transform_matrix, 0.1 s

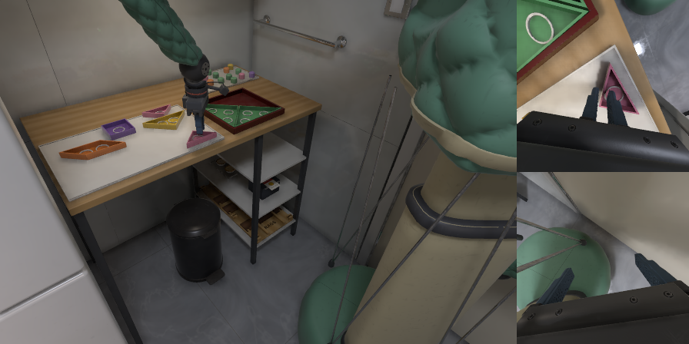R 22 -272 449, 40 -1 -92, -4 -100 -1, 110. L 302 659 887, 0 0 -100, -100 9 -1, 16. Base. Camera -589 511 1405, 79 -5 -62, -3 -100 4
right matrix: 0.917 -0.041 0.398 0.022 -0.042 -0.999 -0.007 -0.272 0.398 -0.011 -0.917 0.449; gripper: 0.110
left matrix: -0.089 -0.996 0.005 0.302 -0.996 0.089 -0.003 0.659 0.002 -0.005 -1.000 0.887; gripper: 0.016
base: 0.000 0.000 0.000

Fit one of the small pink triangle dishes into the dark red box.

right matrix: 0.917 -0.041 0.397 0.022 -0.042 -0.999 -0.006 -0.272 0.396 -0.011 -0.918 0.448
left matrix: -0.089 -0.996 0.006 0.302 -0.996 0.089 -0.001 0.660 0.000 -0.006 -1.000 0.878
